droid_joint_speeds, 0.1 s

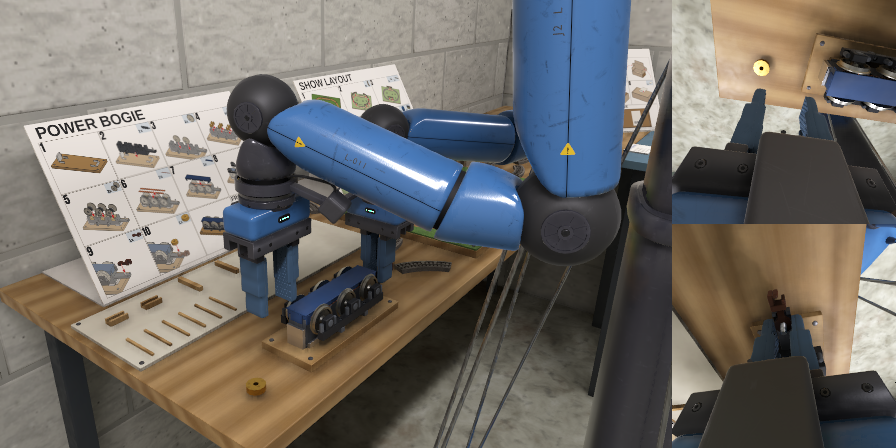R joints -45 -12 111 0 -98 151, 276 -17 48, 0 1 -100, -96 28 0, 17. L joints 3 -15 126 0 -111 -20, 331 230 117, 0 0 -100, -29 -96 0, 39. Torso joints 818. Base. Camera 33 772 460, 34 -86 -37, -93 -37 0

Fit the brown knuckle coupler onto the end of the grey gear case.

[0.00, -0.01, -0.01, 0.00, 0.02, 0.00, 0.71, 0.00, 0.00, 0.01, 0.00, 0.00, 0.00, 0.59, 0.000, 0.000, 0.000, 0.00]
